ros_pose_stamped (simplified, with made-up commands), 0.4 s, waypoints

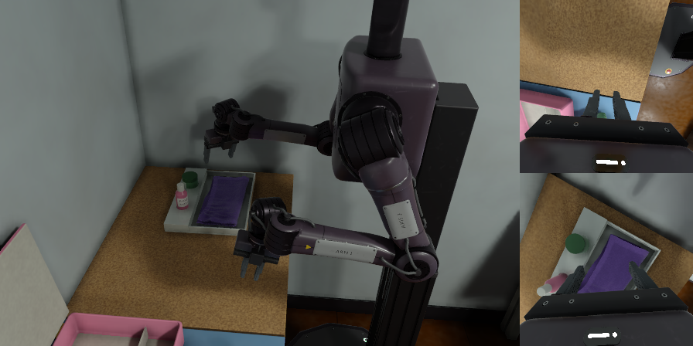R 521 -323 160, 22 -18 -96, -78 -63 -6, 83. L 313 184 140, 21 1 -98, -97 -8 -21, 24. Base. Camera 155 988 993, 14 -82 -55, -99 -17 1
right_pose: {position: {x: 0.5211, y: -0.3232, z: 0.1603}, orientation: {x: 0.891, y: -0.430, z: 0.141, w: 0.034}}
right_gripper: {position: 0.0831}
left_pose: {position: {x: 0.3125, y: 0.1837, z: 0.1400}, orientation: {x: -0.730, y: 0.675, z: -0.073, w: 0.076}}
left_gripper: {position: 0.0238}
base: {forward: 0.0000, left: 0.0000, turn_left: 0.000}

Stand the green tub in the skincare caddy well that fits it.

finished: true
